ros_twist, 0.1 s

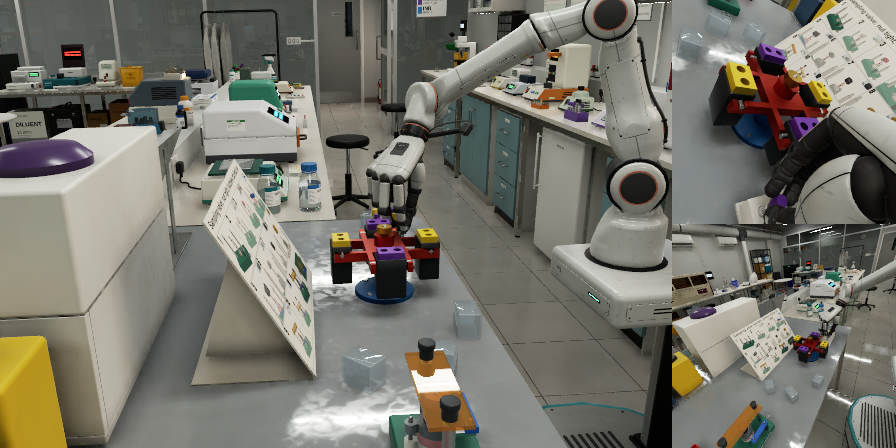R 552 -90 942, 0 1 -100, 71 70 1, 7, tips 21 51 176, 33 78 178, 9 81 178, -14 57 93, -30 56 84. Base. Camera 839 1198 1374, -10 -94 -31, -99 11 -2

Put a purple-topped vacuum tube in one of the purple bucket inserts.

twist: {linear: {x: 0.000, y: 0.000, z: 0.000}, angular: {x: 0.00, y: 0.00, z: 0.00}}
gripper: {position: 0.000}
thumb: {thumb_x: 0.000, thumb_y: 0.000, thumb_z: 0.000}
index: {index_x: -0.002, index_y: -0.015, index_z: -0.003}
middle: {middle_x: 0.000, middle_y: -0.009, middle_z: -0.003}
ring: {ring_x: 0.000, ring_y: 0.000, ring_z: 0.000}
little: {little_x: 0.000, little_y: 0.000, little_z: 0.000}
cmd_vel: {linear: {x: 0.000, y: 0.000}, angular: {z: 0.00}}
